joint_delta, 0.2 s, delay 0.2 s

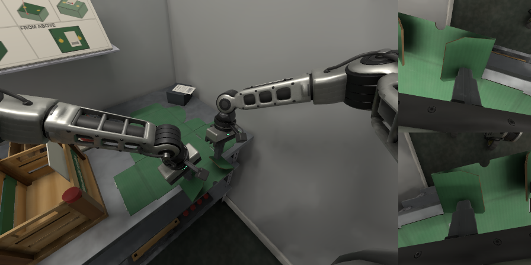R joints 92 34 -117 89 108 -65 18, 435 -150 51, -20 14 -97, -45 86 22, 0. L joints 91 13 -115 105 -103 55 -56, 373 -31 50, 10 -19 -98, -46 86 -22, 0. Torso joints 474. Base. Head -11 45. Camera 120 -16 501, 70 -14 -70, -20 -98 0

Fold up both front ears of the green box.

R456481501478488531499500 L457476484451461469501500 B500500500
